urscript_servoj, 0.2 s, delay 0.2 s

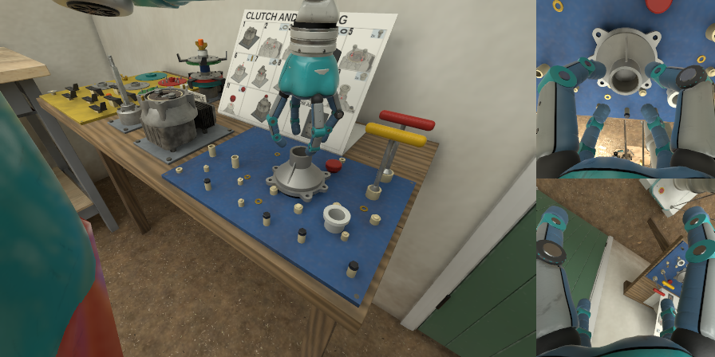R joints 121 70 -78 96 127 -109 -32, 383 -249 1301, 0 0 -100, 0 100 0, 126, tips 0 -73 123, 72 0 123, 0 72 123, -72 0 123. L joints 50 60 -53 112 -107 92 28, 415 280 907, 1 1 -100, 86 -50 0, 55, tips 0 34 124, 34 0 123, 0 -34 123, -34 0 123. Torso joints 483. Base. Head 47 37. Camera 135 64 1090, 54 58 -61, 73 -68 0
servoj([2.1157, 1.2258, -1.3533, 1.6721, 2.2086, -1.9031, -0.5638]) # right
rq_move(0) # right
set_thumb([0.000, -0.073, 0.123]) # right
set_index([0.072, 0.000, 0.123]) # right
set_middle([0.000, 0.072, 0.123]) # right
set_ring([-0.072, 0.000, 0.123]) # right
servoj([0.8683, 1.0400, -0.9271, 1.9565, -1.8603, 1.5994, 0.4838]) # left
rq_move(144) # left
set_thumb([0.000, 0.034, 0.124]) # left
set_index([0.034, 0.000, 0.123]) # left
set_middle([0.000, -0.034, 0.123]) # left
set_ring([-0.034, 0.000, 0.123]) # left
set_torso([0.483])
set_base([0.000, 0.000, 0.0000])
set_head([0.8233, 0.6530])

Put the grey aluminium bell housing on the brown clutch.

servoj([0.8576, 1.0328, -0.9349, 1.9487, -1.8758, 1.5863, 0.4788]) # left
rq_move(145) # left
set_base([0.000, 0.000, 0.0001])
set_head([0.8221, 0.6522])
